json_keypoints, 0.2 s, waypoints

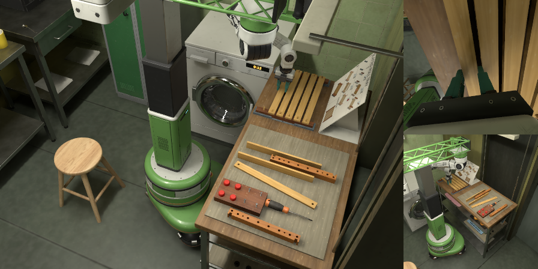R 400 387 902, 0 0 -100, 100 0 0, 33. Base. Camera 673 -1287 2311, -28 62 -73, 91 40 -1
{"arm": {"points": [399.4, 386.6, 1022.5, 373.4, 387.0, 902.4, 426.3, 387.1, 902.6]}, "base": [0.0, 0.0, 0.000]}

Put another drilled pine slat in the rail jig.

{"arm": {"points": [399.5, 386.9, 1022.0, 370.9, 387.5, 902.0, 428.8, 387.3, 902.1]}, "base": [0.0, 0.2, 0.000]}
